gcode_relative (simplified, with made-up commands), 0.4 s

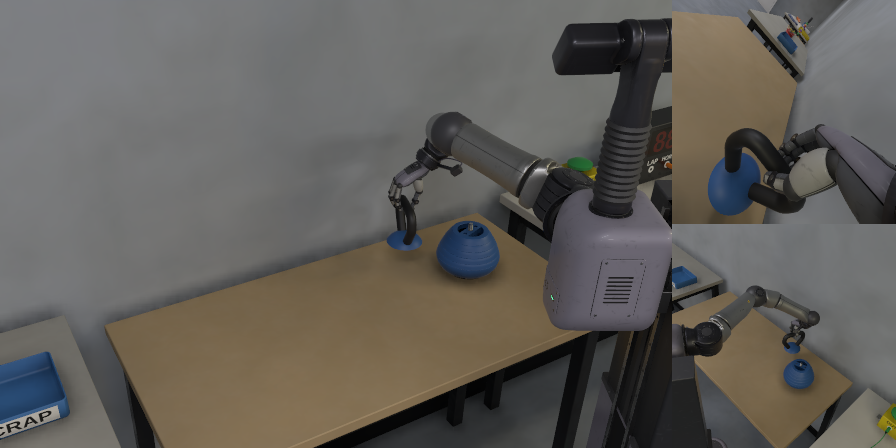R 318 -599 958, 0 0 -100, 97 25 0, 17, tips 14 25 104, 18 55 105, 4 54 105, -10 54 102. Base. Camera 503 1086 1899, 0 -86 -51, -100 0 1

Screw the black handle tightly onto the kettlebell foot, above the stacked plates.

G91 G1 X-74.7 Y4.0 Z55.3 A-0.2 B0.3 C8.3 S2.4
